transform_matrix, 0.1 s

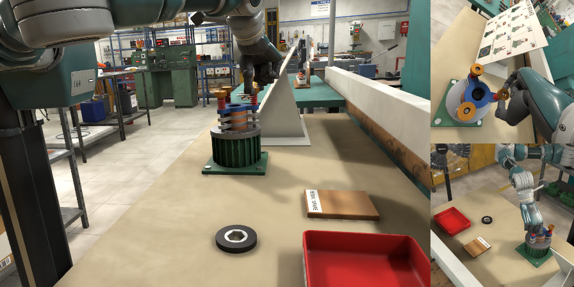R 535 -63 165, -1 -1 -100, 46 89 -1, 9, tips 15 30 106, 18 64 107, 6 45 62, -10 42 56, -22 41 51. Base. Camera 484 -772 264, -6 96 -28, 100 5 -7
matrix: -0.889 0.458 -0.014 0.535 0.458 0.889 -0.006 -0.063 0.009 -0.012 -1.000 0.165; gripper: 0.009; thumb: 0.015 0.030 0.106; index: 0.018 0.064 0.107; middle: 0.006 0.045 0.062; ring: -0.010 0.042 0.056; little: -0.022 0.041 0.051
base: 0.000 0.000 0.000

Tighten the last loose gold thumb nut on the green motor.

matrix: -0.653 0.758 -0.005 0.535 0.758 0.653 -0.006 -0.062 -0.001 -0.008 -1.000 0.165; gripper: 0.000; thumb: 0.022 0.055 0.091; index: 0.023 0.040 0.093; ring: -0.011 0.042 0.056; little: -0.021 0.041 0.051
